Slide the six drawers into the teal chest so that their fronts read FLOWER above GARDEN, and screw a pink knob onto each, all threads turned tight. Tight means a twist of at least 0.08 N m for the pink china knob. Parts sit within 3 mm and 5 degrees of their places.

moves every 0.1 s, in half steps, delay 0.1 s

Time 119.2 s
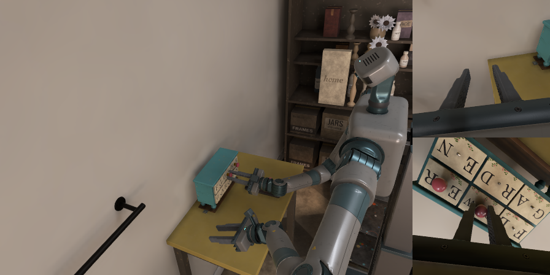C532 R501760567412499548457542420025e638766569 L481741456421543544549500587048e545672353

hold
hold
R502500501545500475512
R504500502589500452500e479486541
R504498502624500434500
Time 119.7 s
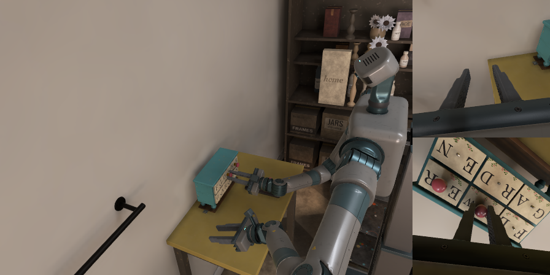C532 R501760567412500548461560430037e637765571 L481741456421543544549500587048e545672353

R504498500635500428500e466474562
R503498499641500426500
R503498499641500426500
R502498501641500424500e458468554
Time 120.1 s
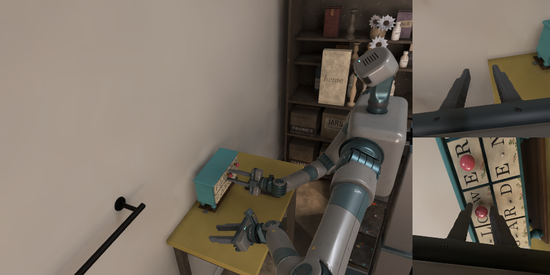C532 R501760567412500548491598484037e632761581 L481741456421543544549500587048e545672353

R504498502641500424500
R504498502641500424500e454462555
R504498502641500426500
R504498502641500426500
